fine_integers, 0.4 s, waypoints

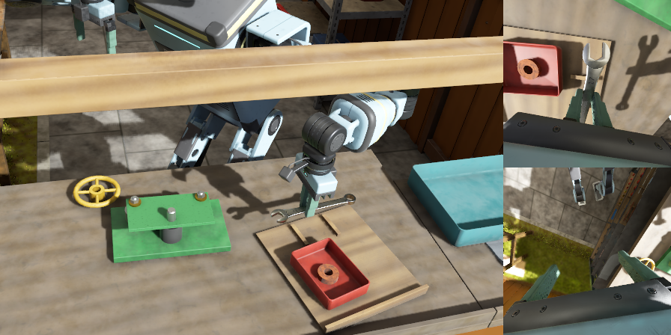R 347 -112 1124, 0 0 -100, 0 100 0, 110. L 312 561 965, 1 -1 -100, -49 -87 0, 18. Base. Camera 1190 995 1848, -64 -44 -63, -62 78 10
34690,-11160,112436,3,-31392,-44,11000,31219,56136,96538,30334,-7977,168,1799,0,0,0

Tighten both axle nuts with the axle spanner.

34696,-11190,112361,-1,-31421,5,11000,30186,57326,90894,30767,-6507,100,0,62,-12,-8
